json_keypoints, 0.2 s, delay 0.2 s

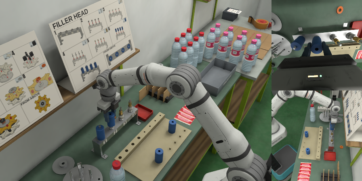R 462 -483 171, 0 0 -100, -79 -61 0, 37. Base. Camera 589 449 1084, -21 -75 -63, -96 27 -1
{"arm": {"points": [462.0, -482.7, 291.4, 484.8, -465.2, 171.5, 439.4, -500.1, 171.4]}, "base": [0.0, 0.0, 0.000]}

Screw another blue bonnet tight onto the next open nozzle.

{"arm": {"points": [462.1, -482.7, 273.9, 480.9, -468.2, 153.9, 443.4, -497.0, 153.9]}, "base": [0.1, 0.0, 0.000]}
